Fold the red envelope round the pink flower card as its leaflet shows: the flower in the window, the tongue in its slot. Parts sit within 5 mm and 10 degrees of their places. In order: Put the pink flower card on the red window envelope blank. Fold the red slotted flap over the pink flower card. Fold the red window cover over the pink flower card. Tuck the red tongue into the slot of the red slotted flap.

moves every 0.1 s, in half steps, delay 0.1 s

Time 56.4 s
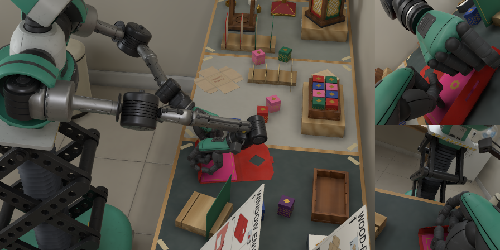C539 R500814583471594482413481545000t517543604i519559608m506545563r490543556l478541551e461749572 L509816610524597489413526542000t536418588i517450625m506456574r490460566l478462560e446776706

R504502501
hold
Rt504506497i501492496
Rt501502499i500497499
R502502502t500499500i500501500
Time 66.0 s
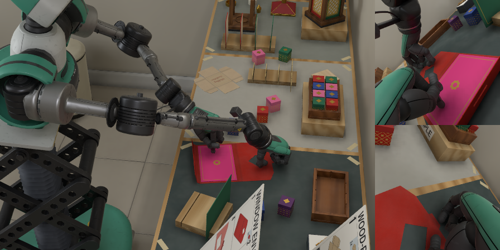C539 R551820597494600500588505548011t517528606i517566607m506544575r490541566l478539559e461740556 L509816610523597489413526542000t536418588i517450625m506456574r490460566l478462560e446776706

R498504498500500500500
Ri500499501
R502502500
Ri500498500
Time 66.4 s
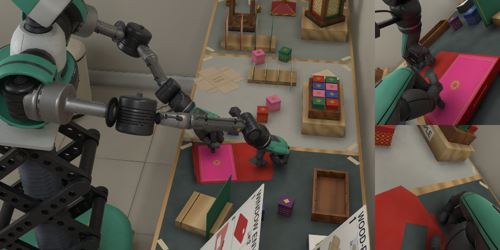C539 R551820596495600501588504548012t517528606i517567608m506544575r490541566l478539559e461739555 L509816610523597488413526542000t536418588i517450625m506456574r490460566l478462560e446776706

R502504500
Ri500498499
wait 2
R502504498501500494500
R500504498501500485500i500498499
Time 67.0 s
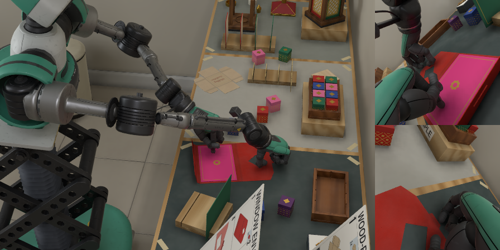C539 R551820597495600500588504548012t517528606i517566608m506544575r490541566l478539559e461739555 L509816610523597488413526542000t536418588i517450625m506456574r490460566l478462560e446776706

R498502498500500482500e492480471
R498500498502500481500t501500500
R498500498502500483500i500497499
R496500499501500485500e498476490
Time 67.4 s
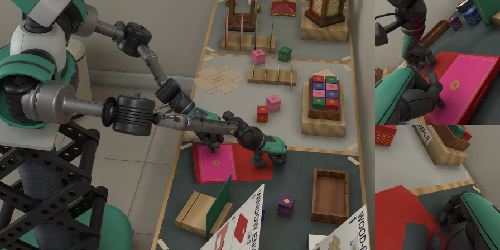C539 R551820596508600501587492548011t517529606i517567608m506544575r490541566l478539559e460735550 L509816610523597489413526542000t536418588i517451625m506456574r490460566l478462560e446776706

R494502499
R494502499t500499501
R494504501501500504500i501495498e496506491
R494504501500500508500i501494497e495520487
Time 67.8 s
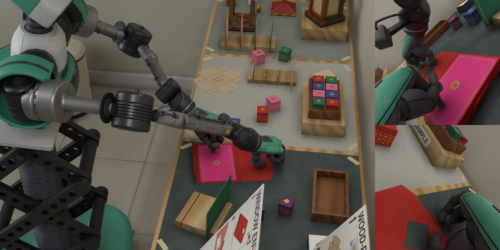C539 R550819596513599501587488548011t517529606i517566608m506544575r490541566l478539559e459732549 L509816610523597488413526542000t536418588i517451625m506456574r490460566l478462560e446777706

R498504498499500515500i500500499e496530491
R500504498500500520500t501498501i500502501
R502504498500500520500
R502504500499498515500t500498501
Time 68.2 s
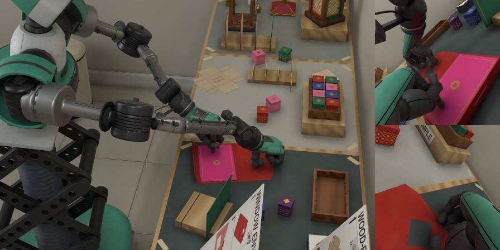C539 R549820596501600501588498548011t518529606i518565607m506544575r490541566l478539559e459737548 L509816610523597489413526542000t536418588i517450625m506456574r490460566l478462560e446776706

R504500501500500508500
R506496501t499500499
R511492494t500501499
R513488485
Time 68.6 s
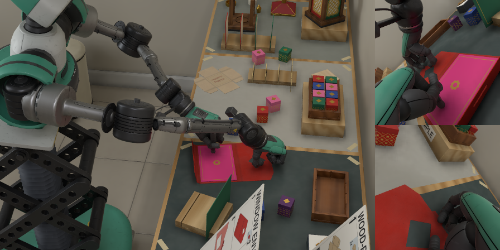C539 R549819596496600501588503548012t517527607i518565608m506544575r490541566l478539559e459739550 L509816610523597488413526542000t536418588i517450625m506456574r490460566l478462560e446776706

R513490475500498502500
R513494466
R510498469500500502500
R506498478500500502500
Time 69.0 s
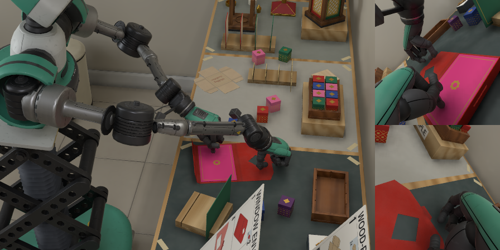C539 R551817591495600501587504548011t518528606i518565608m506544575r490541566l478539559e459741549 L509816610523597488413526542000t536418588i517451625m506456574r490460566l478462560e446776706

R504500489
hold
hold
hold
R505502505
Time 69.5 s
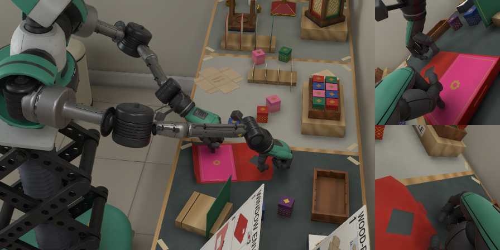C539 R552817589494600501587504548011t518528606i518565608m506544575r490541566l478539559e459741549 L509816610523597488413526542000t536418588i517451625m506456574r490460566l478462560e446776706

R506502511
R507502521
R508504527
R506508529
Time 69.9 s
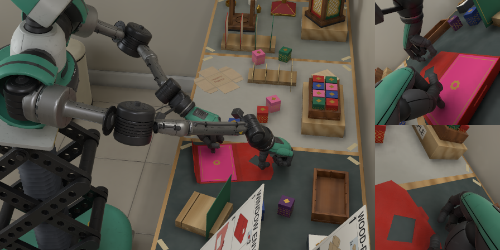C539 R552817592495600501587504548011t518528606i518565608m506544575r490541566l478539559e459742551 L509816610523597489413526542000t536418588i517451625m506456574r490460566l478462560e446776706

R502512526
R501510516
R502508510
hold
